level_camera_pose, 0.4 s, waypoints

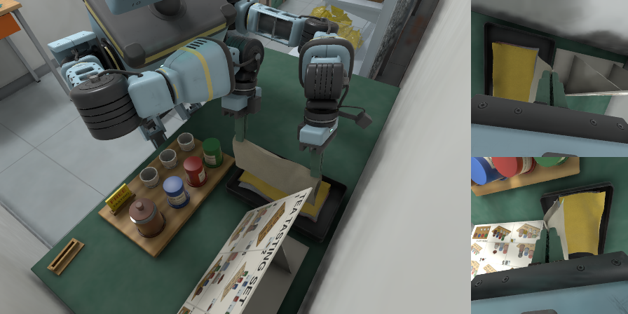R -8 538 495, -5 94 -34, 54 31 78, 2. L 166 536 376, 3 92 -40, -54 -32 -77, 2. Base. Camera 729, -3 78 62, 100 4 0
R498634374495594466554531578002 L542634344503592460446468423002 B500500500

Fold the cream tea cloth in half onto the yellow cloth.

R497637369491591460552538576000 L541636340499589455447461425000
